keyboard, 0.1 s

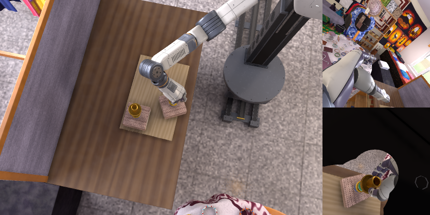R 77 1215 389, -1 100 -1, 89 0 -45, 33, tips 15 23 125, 24 70 125, 6 71 126, -10 40 66, -21 39 60. L 621 858 242, -98 20 -6, -6 2 100, 96, tips 15 12 123, 21 -106 124, 4 -106 125, -13 -107 122, -28 -104 102. Camera 1409, 2 96 26, 100 -2 0

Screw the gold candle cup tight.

-
